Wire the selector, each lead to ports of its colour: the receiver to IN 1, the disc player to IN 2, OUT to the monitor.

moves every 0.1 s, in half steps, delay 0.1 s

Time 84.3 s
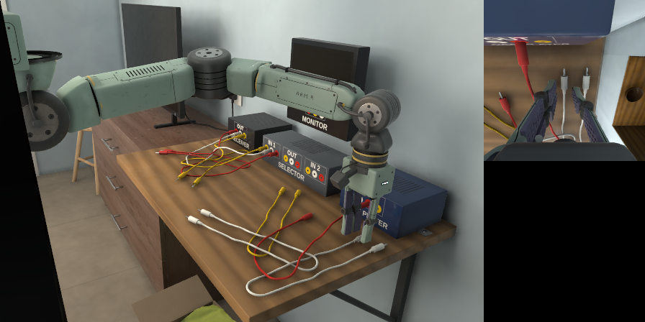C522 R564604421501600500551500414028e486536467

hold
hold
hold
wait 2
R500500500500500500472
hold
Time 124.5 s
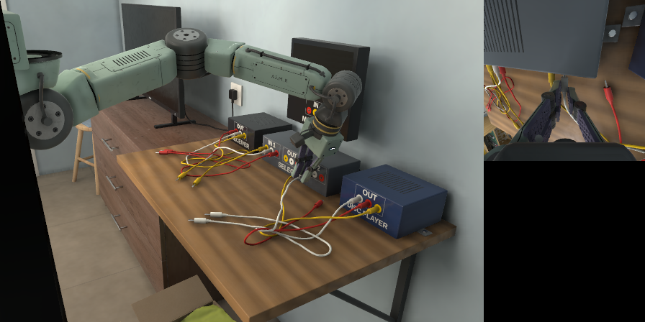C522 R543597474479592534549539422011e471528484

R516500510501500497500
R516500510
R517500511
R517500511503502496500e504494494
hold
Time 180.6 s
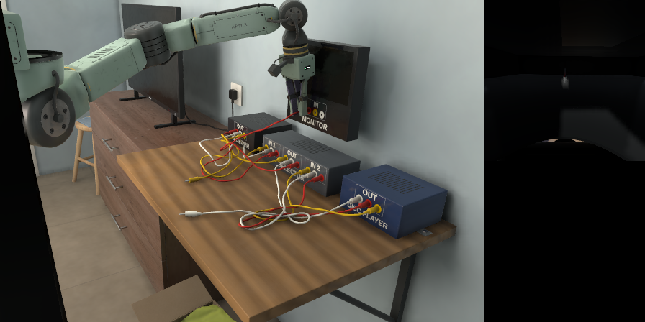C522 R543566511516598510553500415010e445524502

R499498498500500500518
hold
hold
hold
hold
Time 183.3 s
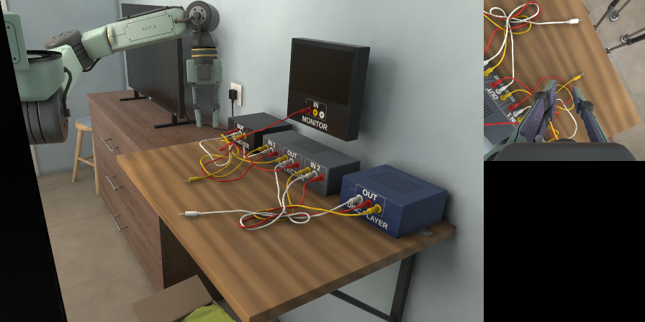C522 R480570490503599485400505508028e392532509

R456564493500598500500e476510497
R473570496502594499500e496532505
R487568497501586497500e505520504
R497554499499566498500e508504503
R498536501500544500500
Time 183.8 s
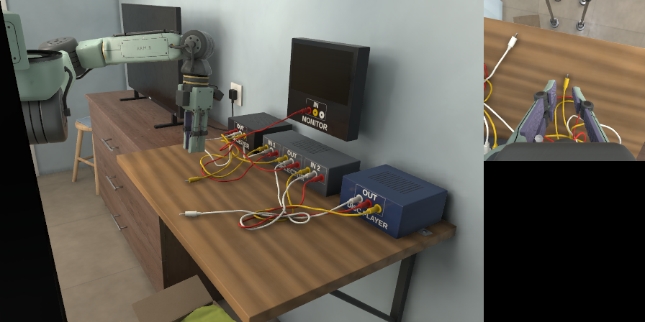C522 R472586489492599487438505578028e387535509

R500516500500520500500
R500504500500506500500
hold
hold
hold
R506514504500500500492
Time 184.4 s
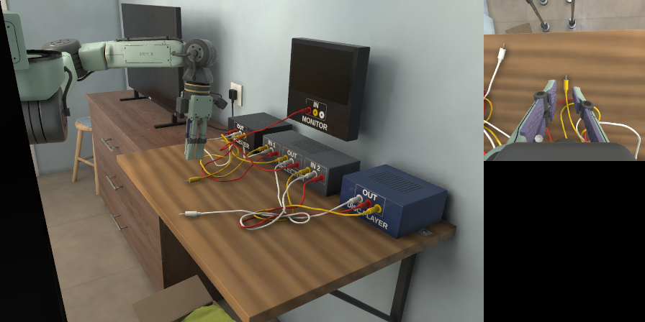C522 R472589489490599488449505586028e388536509

R513530507499500503500
R522556511497502504500
R523572511497504504500e533530508
R515570508497502504500
R506548504
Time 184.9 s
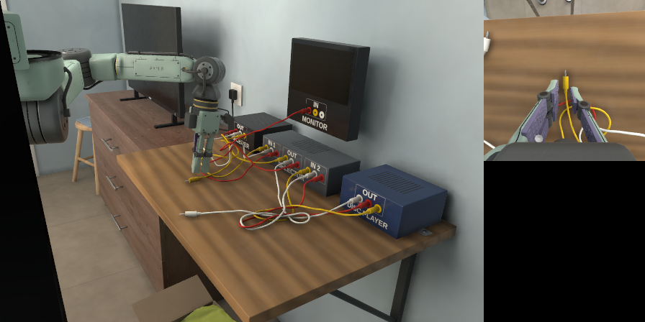C522 R476602491487598487450505587020e393542511

R501528502
R500514500
hold
hold
hold
hold
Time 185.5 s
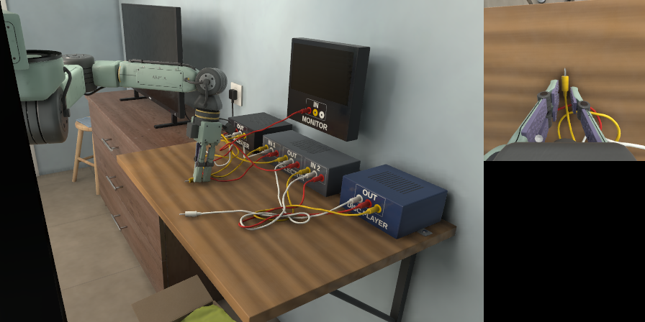C522 R476607491488598486450506587020e394545511

hold
R500504500501500502480
hold
hold
hold
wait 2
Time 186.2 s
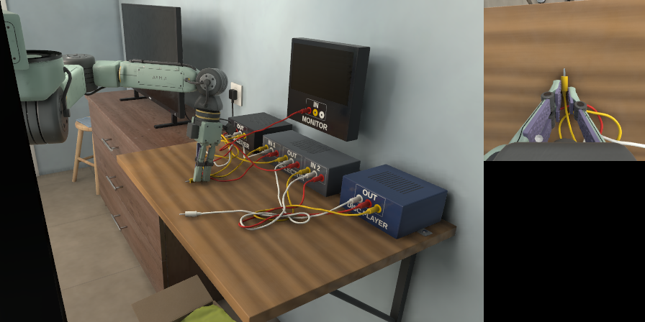C522 R476607491487598487450505587011e395545511

hold
hold
R498502501
R498496501
R498478501500494500500
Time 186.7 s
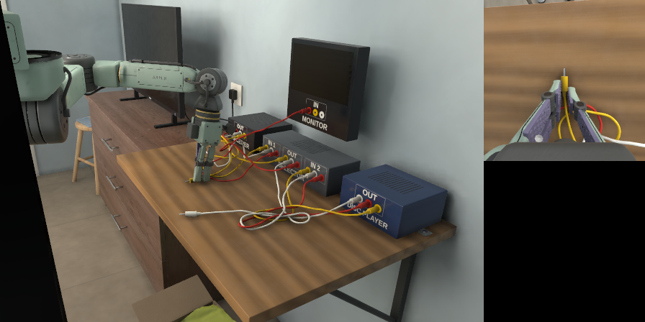C522 R476607491487598487450505587011e395545511

R500448500499486498500e492474497
R500426500496466497500e484464495
R500418500495436496500e470460490
R503422501495416494500e460464487
R504422500495406494500e453458483
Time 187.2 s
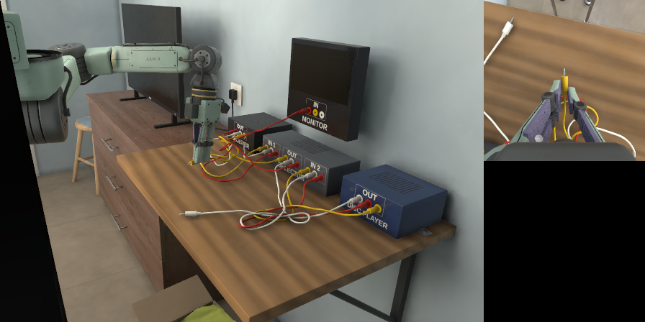C522 R476591491495598482425508565011e391539510

R511424499495406491500e459454481
R519424502497406490500e464446478
R530428502497406490500e477440478
R541432501500406491500e491432478
R550442501503408492500e509436482
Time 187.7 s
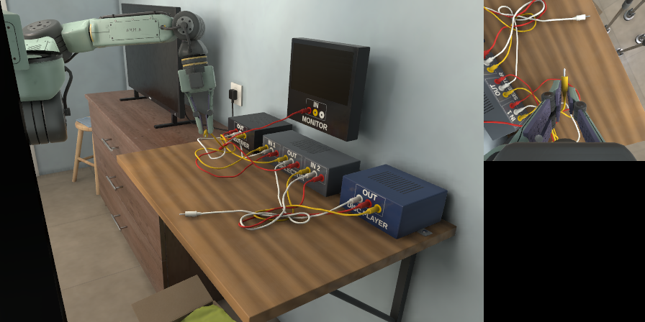C522 R481572491518597485402516488011e381525505

R562452502504406491500e531456495
R570466505504406491500e556488512
R572478506505408493500e577500519
R577486506506406495500e600508521
R578492503509404495500e617502514
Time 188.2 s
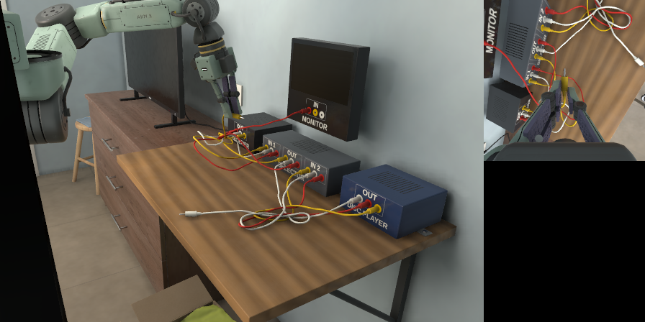C522 R498562493527596509444523420011e391517505

R576498504510406497500e628500504
R577500506510406497500e633486488
R578502507509404500500
R574502509510408502500
R581504513510422502500
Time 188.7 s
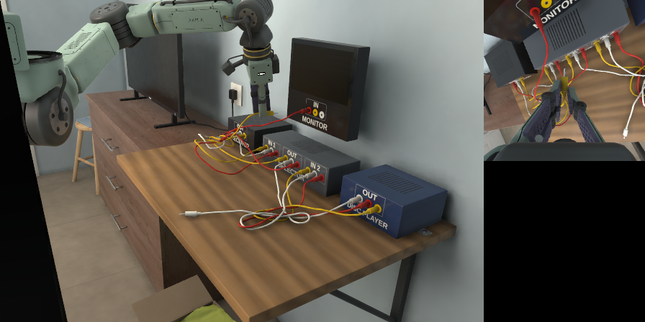C522 R518562494509594533522531407011e424515505

R592508518505452502500e616500454
R591510523503478501500e593510462
R575512529e570516471
R547510526e537512484
R524508517
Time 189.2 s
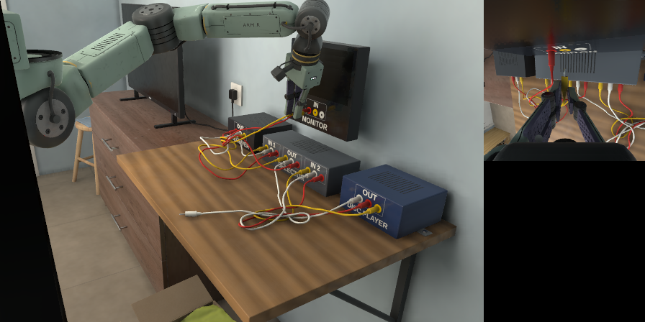C522 R539564499496593537549534420011e452515494

R511504508
hold
R500500500500500500500
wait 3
R505500504500498500500
R510500506499496498500
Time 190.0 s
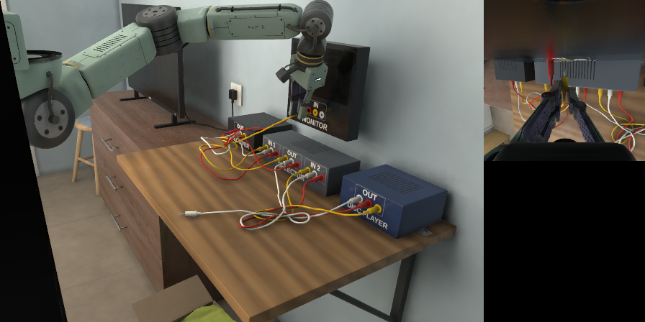C522 R541564501497593538549534420011e455516493

R513500507
R512500505
R510500506
R511500508
R513500509
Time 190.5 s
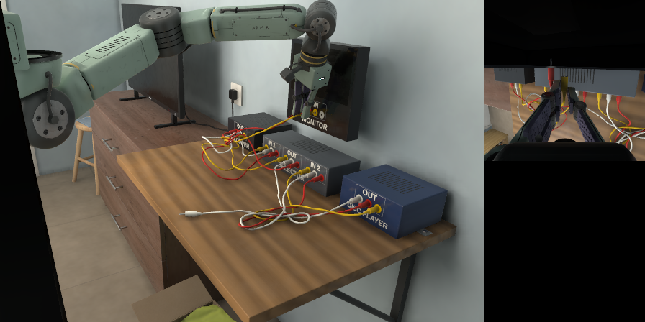C522 R544564503497593537551534421011e457517492

R515500508
R516500510502500499500
R516500510504500495500
R516500510
R516500510
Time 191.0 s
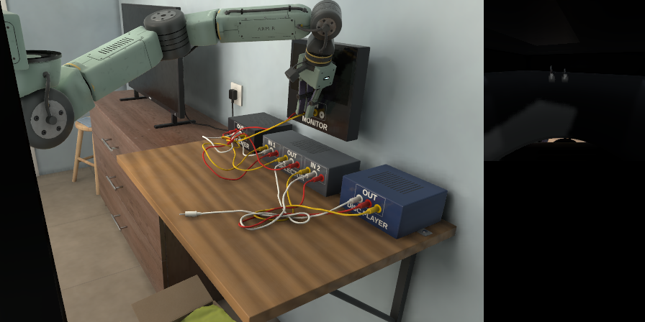C522 R547564504496593538551534421011e460518490

R513500509
hold
hold
hold
R504500503
R498500501
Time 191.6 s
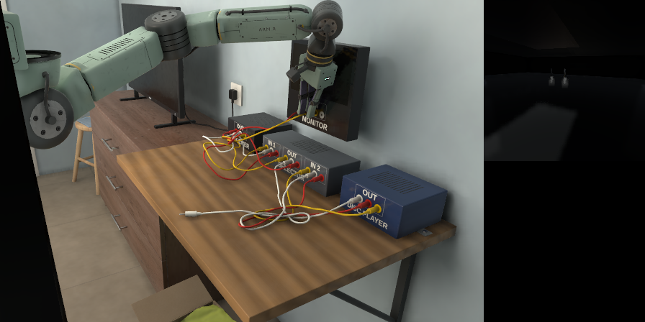C522 R548564505497592538551534421011e460518490

R497500499
hold
hold
R499500498500500500517
hold
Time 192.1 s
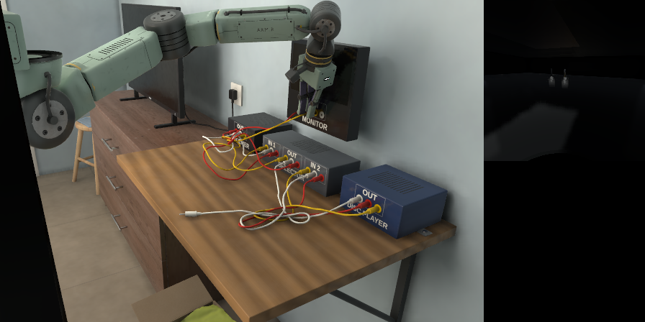C522 R547565505498592539551534421011e459518491

hold
hold
hold
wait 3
R496486493
R489474483
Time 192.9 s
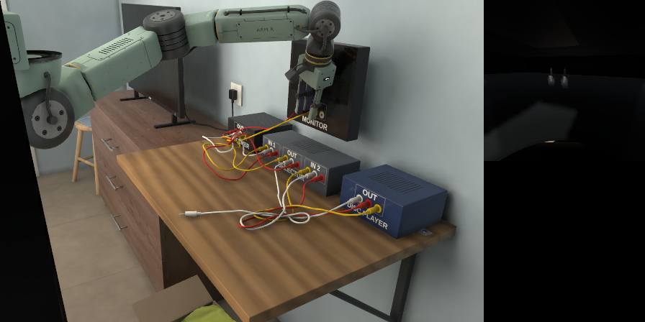C522 R547565504498592539551534421028e459518491

R465470466e471472508
R438476453500504500500e446468521
R424488449497528499500e420476536
R424500449494554501500e403492547
R429508449492574502500e397504548
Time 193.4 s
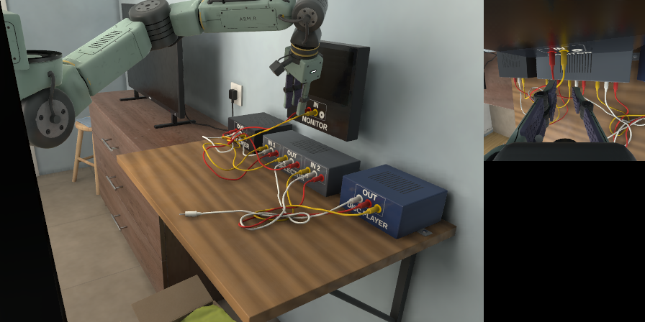C522 R536559495502592539545534417028e448512495

R435510448491586500500
R438510449490590503500
R439510446491590505500e417544536
R438510444491592505500e423548530
R440510443494592505500
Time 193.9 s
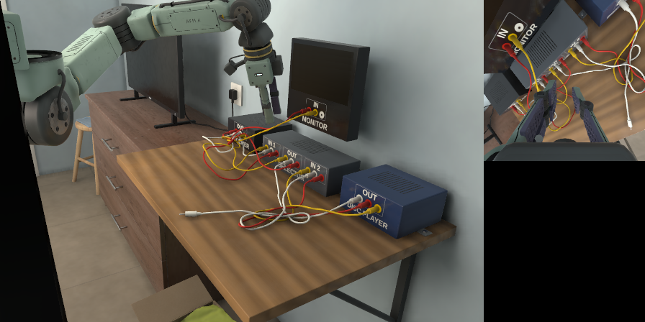C522 R519561482524594522476528407028e424518506

R440510445495590507500
R440512443495592507500e463560516
R438512444495592507500e471556513
R437512442496592509500e485552510
R437512442498592510500e501546506
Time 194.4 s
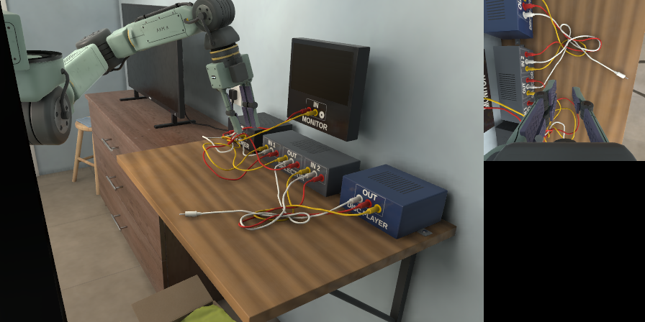C522 R503564467527596496415522453028e411532511

R439512446500590509500e509542504
R436512445500592509500e510524502
R436514445502592508500e506500499
R442524449504590507500e510488497
R444536452505592509500e517490498
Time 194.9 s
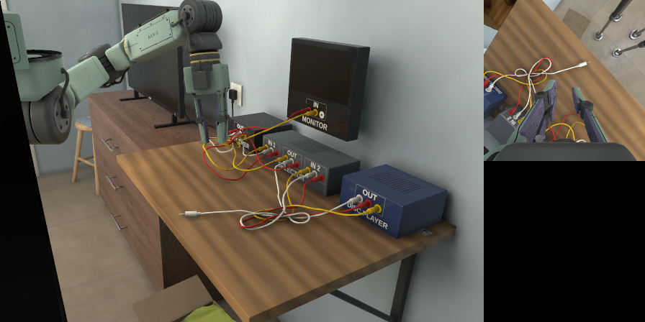C522 R487567453510598481406515530028e411540512

R453552461505592506500e521500498
R466564473505590504500e521500498
R478572484506588504500e532512497
R490570494506580504500e531496495
R497554499504560500500e521498496
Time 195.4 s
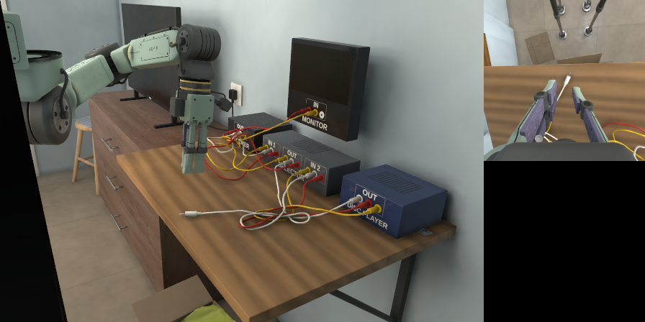C522 R476581444491599487458508590028e417539512

R500536500502540499500e513500498
R500518500502520499500e507506501
hold
hold
hold
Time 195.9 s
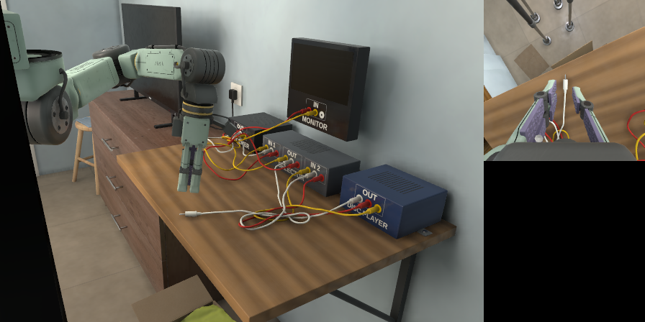C522 R476590444487599494489505599028e420539511

hold
R507512501500500500492
R513530500500502500500
R522556500499502503500
R525572501499502503500e522536500
R517566503e512530501
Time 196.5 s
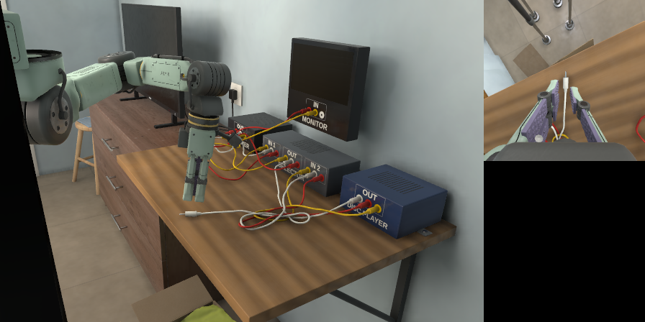C522 R479598444486599493489505599020e423543511

R507550501e504522500
R500528500
R500514500
R500504500
R500504500
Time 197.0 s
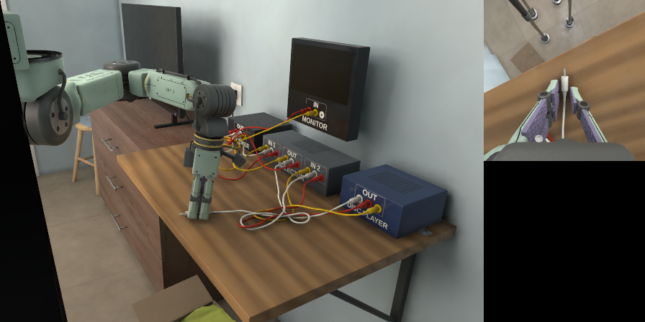C522 R480607444486599493490505599020e424548511

R500504500500502500500
hold
hold
R500504500500500500490
R500504500500500500490
R500504500501500502490
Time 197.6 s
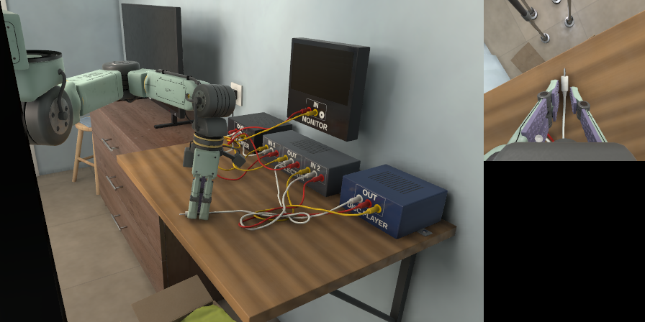C522 R480607444486599493491506599020e424549511

R501504502501500502483
hold
hold
hold
hold
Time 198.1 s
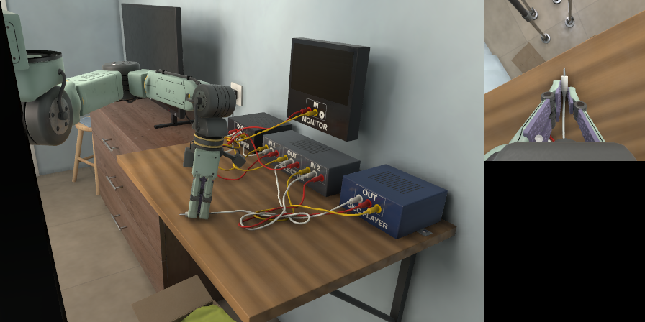C522 R481607444486599493491506599011e424549511

R499502503
R499498503
R501488502503498501500
R500460500500490500500
R500434500497476499500
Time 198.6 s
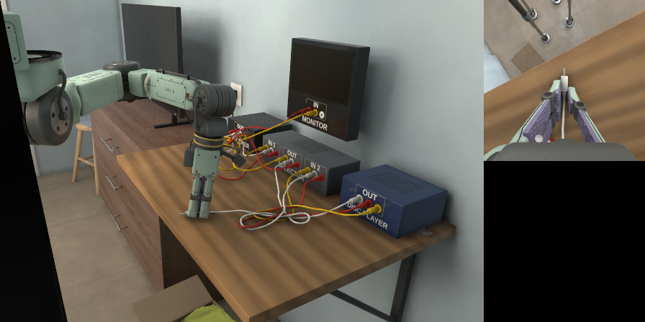C522 R481606444486599493490505599011e424548511

R500418500495448498500e471456504
R502414499495420498500e459450503
R503414501494406496500e446446500
R506418504491404496500e442446496
R516418510493404495500e445442494
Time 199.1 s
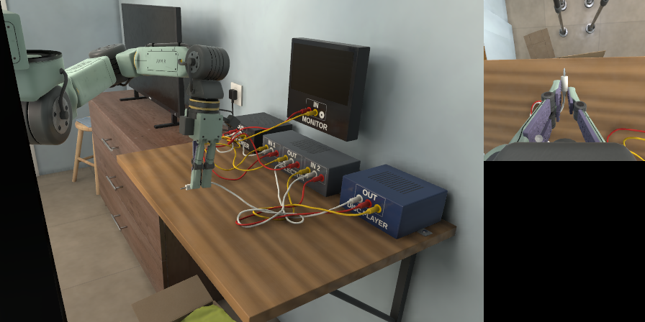C522 R481586444494599485443509581011e416538512

R525422519495404494500e452438489
R534428527496404493500e456434484
R542440535496406493500e468434481
R553454542498408492500e480436479
R559466550503406492500e504460487
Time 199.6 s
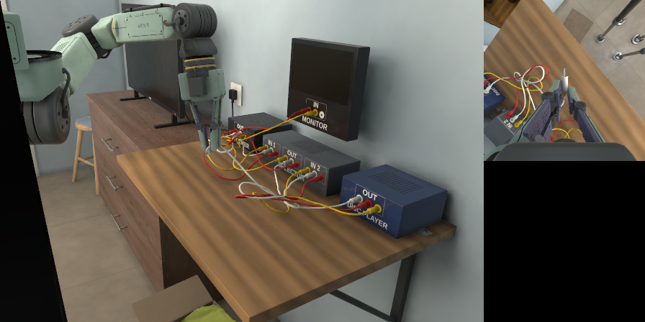C522 R488567450515598484402517509011e404521508

R563478553503404492500e525488496
R564488555504406491500e547504500
R564496555506406495500e564506501
R565498557506404495500e572502497
R565500557509404495500e581500492
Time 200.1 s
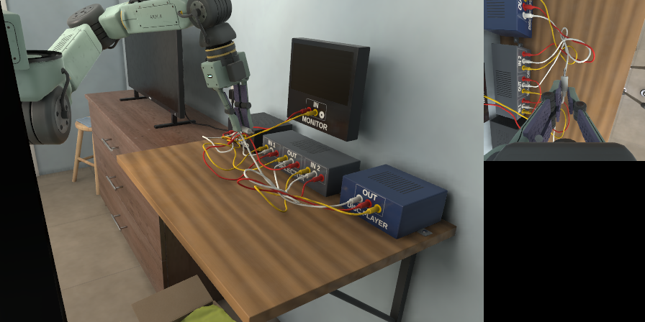C522 R504561463526596505429523433011e412517507

R565502557510404497500e586490483
R566502554510404497500e588472471
R564502555511404499500e587464460
R561502554510406502500e592472455
R564504555510410502500e595486454
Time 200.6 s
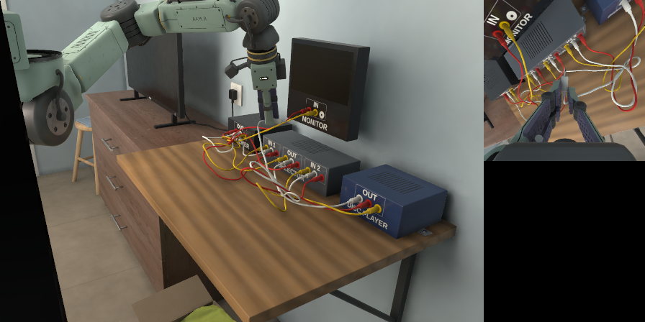C522 R521562478512595530505530405011e434512501

R574506557507436501500e589504459
R579510558504466500500e578516464
R575514554503486501500e563522470
R559514542502496499500
R536510522
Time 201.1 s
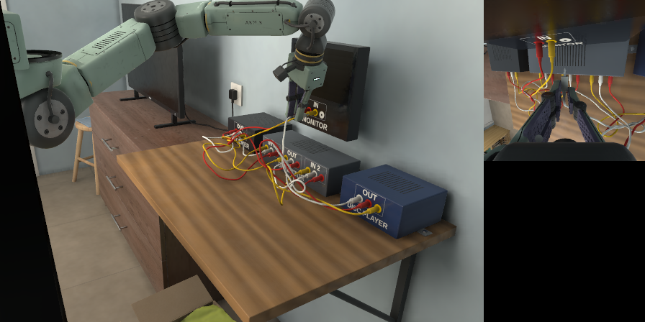C522 R540563492494593535549534420011e456513491

R517506511
hold
hold
hold
hold
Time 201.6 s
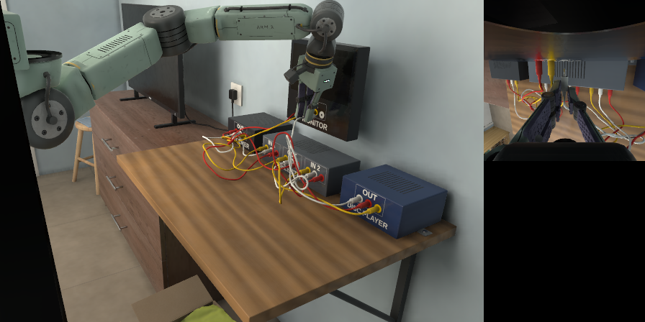C522 R545565496495593536549534420011e459516489

hold
R505500502502498499500
R512500505502496499500
R514502506
R513502507
R510500506
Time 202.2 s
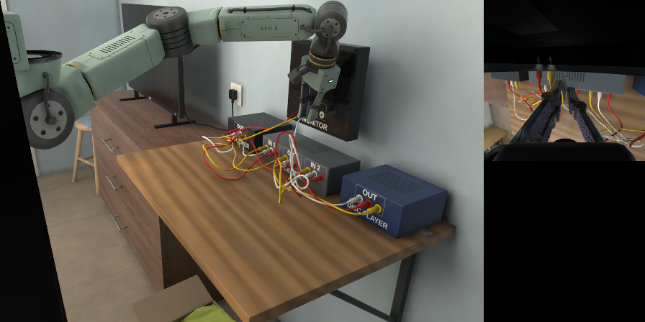C522 R547565497494593537551534421011e461516488

R510498506
R509500504
R509500504501500497500
R510500506
R511500508502502495500
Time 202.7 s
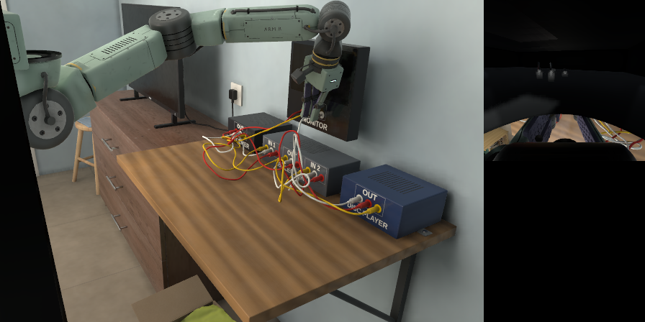C522 R549565498494593537551534421011e463517487

hold
R506500504
hold
hold
R503500501
R500500500
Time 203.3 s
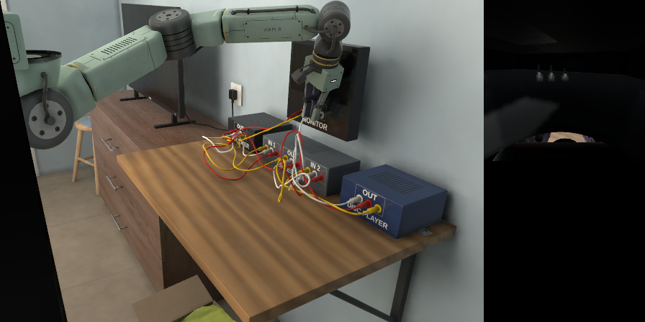C522 R550565498495593537551534421011e463517487

hold
hold
R500500500500500500517
hold
hold
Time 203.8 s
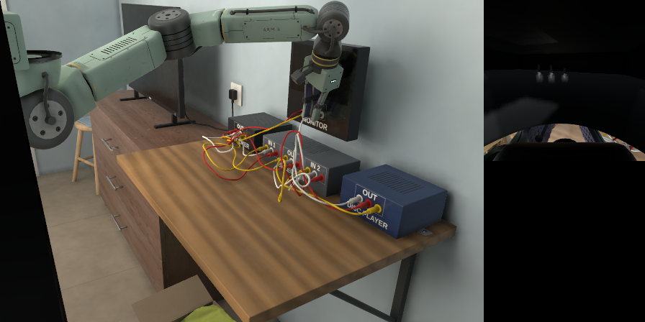C522 R550565498496593537551534421013e463517488

hold
hold
hold
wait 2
R500502500504504494500
R500506500508508489500
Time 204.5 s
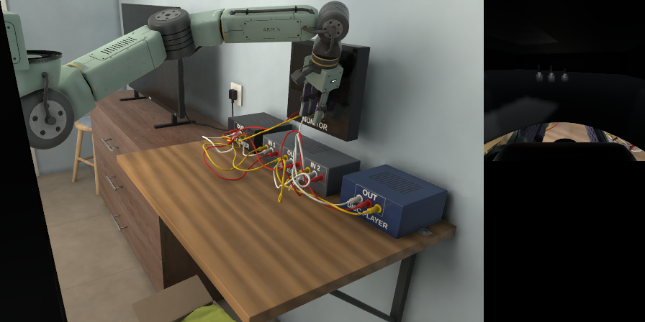C522 R550565498496593537551534421028e463517488

R498504501506506490500e478490514
hold
hold
hold
R500502500500500500472
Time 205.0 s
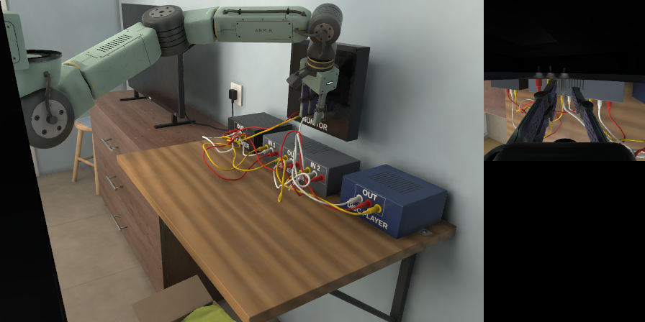C522 R549565498503591541550534421028e459516490

R501502502
R505502504499500503500
R509500504497500504500
R509500504496500506500
R511500503497498504500
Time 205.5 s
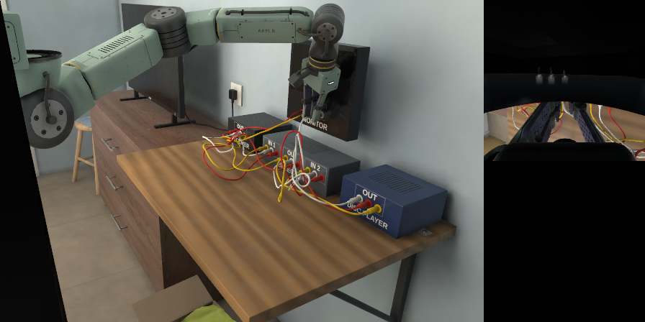C522 R550566499502592540550534420011e460516489

R511502503502496499500
R511504503505496493500
R509504504507500487500
R509504504506504486500
R509502504506508490500
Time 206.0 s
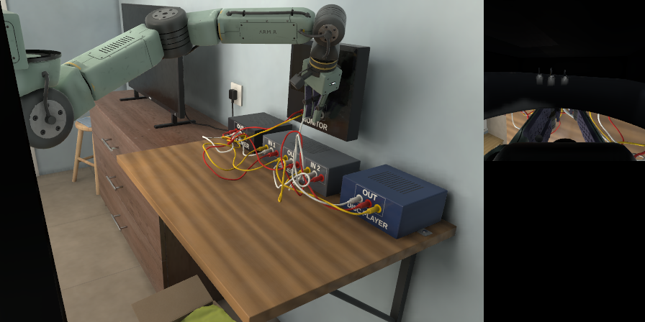C522 R550566499502591542553534422011e461517489

R510502506504510494500
R511500508500510500500
R513500507497508504500
R513500504497502504500
R513502503498496501500
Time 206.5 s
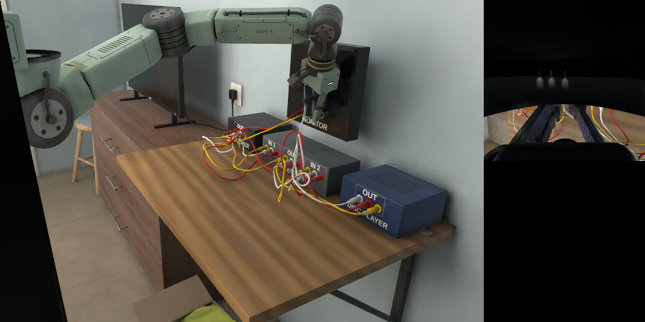C522 R551566500504591541549534420010e459517490

hold
hold
hold
R504502500
R499502498
hold
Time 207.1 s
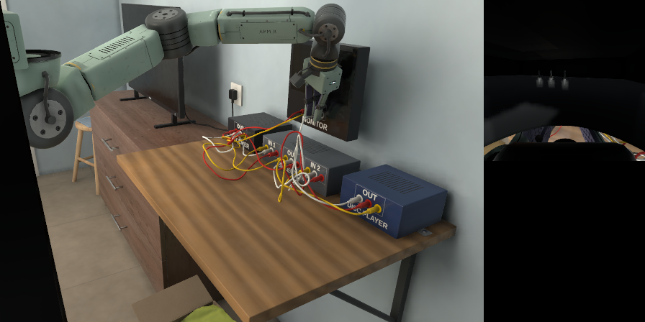C522 R551566500502591541550534421010e461517489

hold
R501502497500500500517
hold
hold
hold
